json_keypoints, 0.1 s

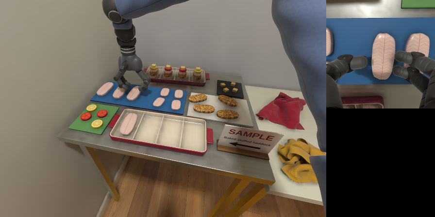R 767 114 53, -2 0 -100, 33 95 -1, 47, tips 0 -36 159, 15 34 160, -15 34 160. Base. Head -2 41. Camera 141 -5 475, 75 -3 -67, -4 -100 0
{"arm": {"points": [769.3, 114.1, 173.3, 756.1, 81.9, 53.6, 778.0, 145.6, 53.1], "thumb": [0.0, -35.8, 158.9], "index": [15.2, 34.3, 160.0], "middle": [-15.2, 33.9, 160.2]}, "base": [0.0, 0.0, 0.000], "head": [-0.040, 0.723]}

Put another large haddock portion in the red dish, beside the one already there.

{"arm": {"points": [784.0, 114.5, 161.9, 772.1, 82.5, 42.1, 793.6, 146.1, 41.8], "thumb": [0.0, -35.6, 159.2], "index": [15.2, 34.5, 160.2], "middle": [-15.2, 33.7, 160.2]}, "base": [0.0, 0.1, 0.000]}
